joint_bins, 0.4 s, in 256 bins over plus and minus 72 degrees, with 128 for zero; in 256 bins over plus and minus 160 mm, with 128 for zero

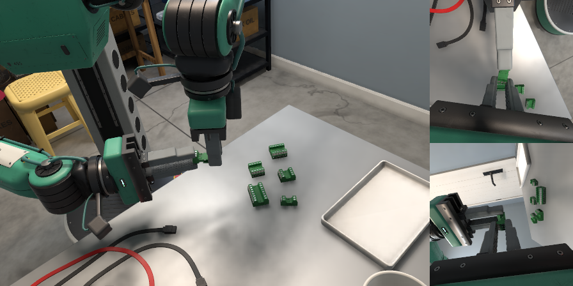R joints 64 -18 -75 50 -34 37 1, 549 423 114, -19 98 0, -1 0 -100, 14. L joints -32 130 12 100 124 -61 106, 547 466 119, 0 -3 -100, -100 2 0, 15. Torso joints 575. Camera 939 515 473, -76 -9 -64, -2 99 -12

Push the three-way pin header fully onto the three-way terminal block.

128 128 128 128 128 128 128 0 127 127 130 129 130 129 128 0 128
